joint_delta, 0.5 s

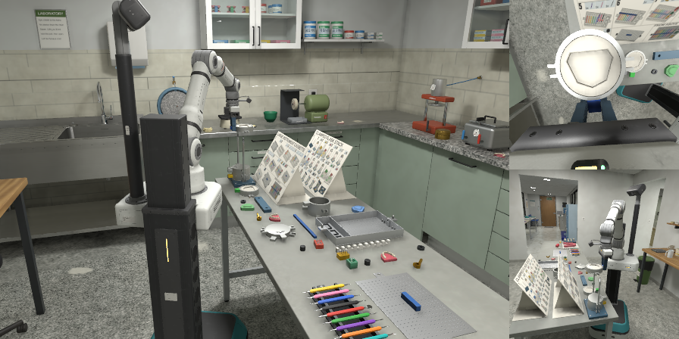R joints 9 30 86 0 64 58, 637 -91 303, 0 0 -100, -92 -39 0, 22. Torso joints 558. Base. Camera -1371 -449 713, 95 11 -30, 12 -99 0

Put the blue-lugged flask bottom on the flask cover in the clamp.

R480486544487468530478 B500500500
